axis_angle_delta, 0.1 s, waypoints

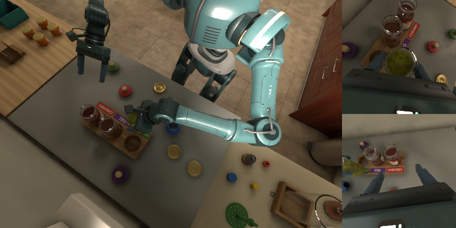R 553 -164 1054, 63 29 -72, 43 -90 1, 86. L 540 73 994, 37 -53 -77, -82 -58 1, 70. Base. Camera 594 319 1571, -29 -26 -92, -73 68 4

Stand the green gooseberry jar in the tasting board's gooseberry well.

right position: 0.0 0.0 0.1; rotation: 0.32 -0.08 0.94 0.9
left position: 5.7 2.6 -0.5; rotation: -0.10 -0.80 -0.59 0.2; gripper: 5.9
base: 0.0 0.0 0.0
